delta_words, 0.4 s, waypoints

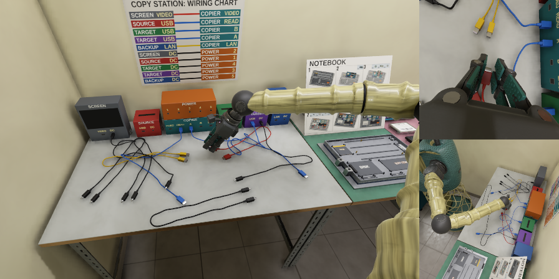R 4 553 625, -50 87 6, 12 0 99, 19. Base. Head -18 40. Camera 1413, 0 64 77, 100 0 0

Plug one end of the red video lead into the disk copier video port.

R left 34 down 2 near 2 cw 24 close 4 B500500500
